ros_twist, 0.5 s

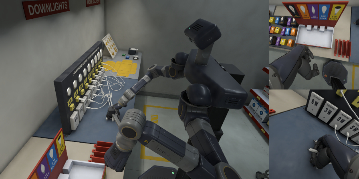R 496 -157 0, -2 20 -98, 99 11 0, 3, tips 17 34 107, 18 58 109, 7 44 74, -10 41 66, -22 39 60. L 355 384 301, -27 -51 -82, -69 -49 53, 11, tips 18 -29 106, 18 -66 107, 6 -44 74, -10 -40 66, -21 -39 60. Base. Camera 312 802 850, 4 -86 -50, -99 -9 8

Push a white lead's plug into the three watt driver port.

right_twist: {linear: {x: 0.000, y: 0.001, z: 0.015}, angular: {x: 0.00, y: 0.00, z: 0.00}}
right_gripper: {position: 0.000}
right_thumb: {thumb_x: 0.008, thumb_y: 0.053, thumb_z: -0.037}
right_index: {index_x: 0.012, index_y: -0.044, index_z: -0.037}
right_middle: {middle_x: 0.000, middle_y: 0.000, middle_z: -0.009}
right_ring: {ring_x: 0.000, ring_y: 0.000, ring_z: -0.008}
right_little: {little_x: 0.003, little_y: 0.000, little_z: -0.009}
left_twist: {linear: {x: 0.000, y: 0.000, z: 0.000}, angular: {x: 0.00, y: 0.00, z: 0.00}}
left_gripper: {position: 0.011}
left_thumb: {thumb_x: 0.000, thumb_y: 0.000, thumb_z: 0.000}
left_index: {index_x: 0.000, index_y: 0.000, index_z: 0.000}
left_middle: {middle_x: 0.000, middle_y: 0.000, middle_z: 0.000}
left_ring: {ring_x: 0.000, ring_y: 0.000, ring_z: 0.000}
left_little: {little_x: 0.000, little_y: 0.000, little_z: 0.000}
cmd_vel: {linear: {x: 0.000, y: 0.000}, angular: {z: 0.000}}
